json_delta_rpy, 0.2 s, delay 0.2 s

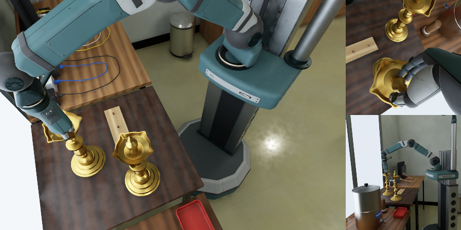R 607 -255 298, -5 -60 -80, 7 80 -60, 37, tips 15 20 124, 22 73 125, 4 73 125. Base. Camera 670 218 855, -43 -35 -83, -64 77 1

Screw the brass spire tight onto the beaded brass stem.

{"arm": {"position": {"x": -0.2, "y": -0.8, "z": -0.1}, "rotation": {"roll": -0.1, "pitch": 0.2, "yaw": 23.5}, "grip": 0.31, "thumb": {"thumb_x": 0.3, "thumb_y": 5.8, "thumb_z": -0.6}, "index": {"index_x": -1.0, "index_y": -2.6, "index_z": 0.0}, "middle": {"middle_x": 1.0, "middle_y": -2.5, "middle_z": 0.0}}}
